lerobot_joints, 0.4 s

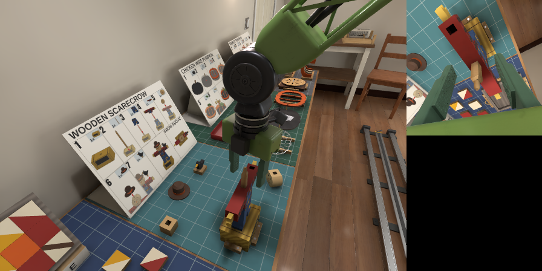R joints 4 34 103 0 43 -77, 831 -55 194, 0 -1 -100, -96 28 0, 60. Torso joints 653. Camera 739 304 555, 40 -72 -56, -89 -46 -5
{"j1.pos": 4.0, "j2.pos": 33.9, "j3.pos": 102.8, "j4.pos": -0.4, "j5.pos": 43.4, "j6.pos": -77.3, "grip.pos": 58, "t1.pos": 653.3}

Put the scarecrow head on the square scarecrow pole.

{"j1.pos": 8.6, "j2.pos": 32.5, "j3.pos": 102.8, "j4.pos": -0.4, "j5.pos": 44.7, "j6.pos": -50.4, "grip.pos": 58, "t1.pos": 653.2}
